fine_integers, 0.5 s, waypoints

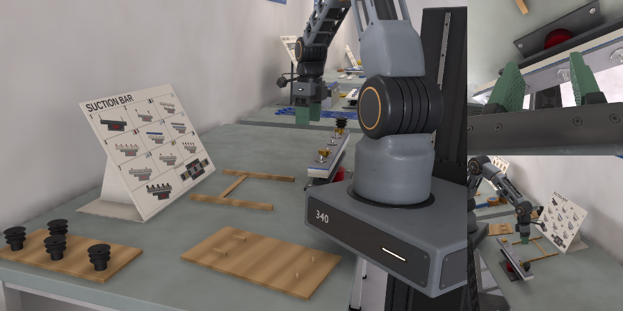R -78 -424 183, 0 0 -100, -91 -41 1, 54. Base. Camera 711 551 416, -47 -84 -27, -87 49 0
-7764,-42417,18267,26318,-17083,-49,5374,0,0,0

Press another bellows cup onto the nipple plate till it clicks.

11535,-35551,16346,26368,-17114,-2,5374,11,-1,-5
